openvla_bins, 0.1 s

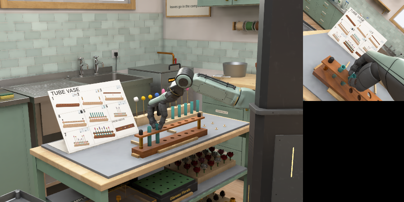R 28 106 1648, -2 96 27, -76 -19 62, 8, tips 20 42 148, 31 68 150, 8 71 149, -13 52 67. Base. Camera 592, -1 -98 -22

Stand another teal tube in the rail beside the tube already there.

128 128 128 128 128 128 21 128 128 128 128 129 128 128 129 128 128 128 128 128 128 128
